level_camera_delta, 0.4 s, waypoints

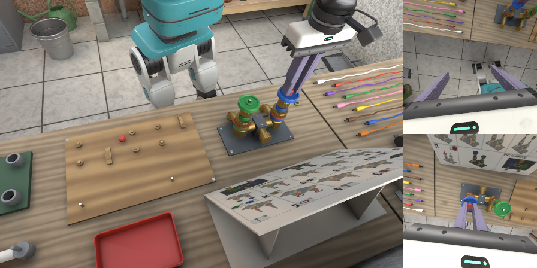R 245 406 418, 0 100 0, -95 0 -32, 16. L 321 250 745, 0 100 0, -82 0 -57, 128. Base. Camera 1429, 5 83 56, 100 -6 0

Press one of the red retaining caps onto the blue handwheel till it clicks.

R500499500500500500513 L500500500
